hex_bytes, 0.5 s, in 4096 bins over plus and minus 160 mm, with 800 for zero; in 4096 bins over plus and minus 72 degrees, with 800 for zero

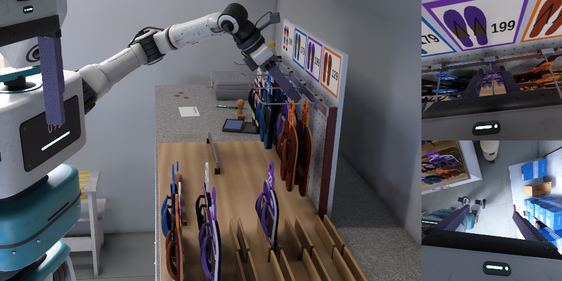R -230 228 611, 0 100 0, -28 0 -96, 128. L 222 380 1332, 64 77 7, 11 0 -99, 50. Base. Camera 1572, 0 36 93, 100 -1 0

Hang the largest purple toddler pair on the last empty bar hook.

80080080080080080000080A7FC84180080080084F800800800
